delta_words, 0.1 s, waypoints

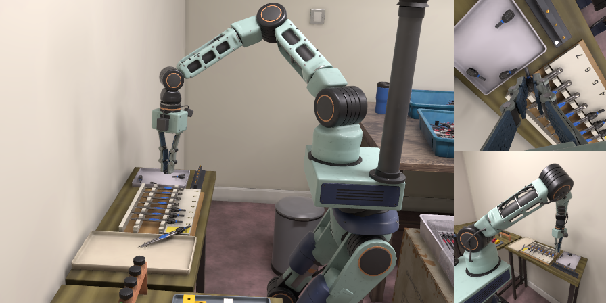R -168 585 1519, -4 100 -4, 90 2 -43, 13. Base. Camera 1471, 1 33 94, 100 -4 0

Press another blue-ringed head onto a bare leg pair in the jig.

R right 30 near 63 cw 25 tipright 1 close 13
